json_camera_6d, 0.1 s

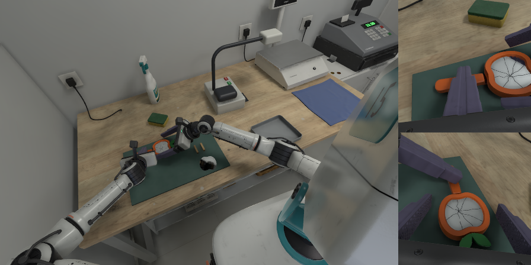R -174 60 882, -78 35 52, 8 -77 64, 112. L -250 81 874, -14 -21 97, 97 -23 9, 0. Base. Camera 740, -8 -64 -77
{"right": {"position": [-0.174, 0.060, 0.882], "rotation": [-0.624, -0.537, -0.568, 0.081, -0.768, 0.636], "gripper": 0.112}, "left": {"position": [-0.250, 0.081, 0.874], "rotation": [-0.198, -0.951, -0.237, 0.970, -0.225, 0.092], "gripper": 0.000}, "base": [0.000, 0.000, 0.000]}

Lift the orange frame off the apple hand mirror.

{"right": {"position": [-0.174, 0.065, 0.891], "rotation": [-0.626, -0.537, -0.566, 0.082, -0.767, 0.636], "gripper": 0.112}, "left": {"position": [-0.250, 0.093, 0.885], "rotation": [-0.208, -0.957, -0.203, 0.969, -0.229, 0.089], "gripper": 0.000}, "base": [0.000, 0.000, 0.000]}
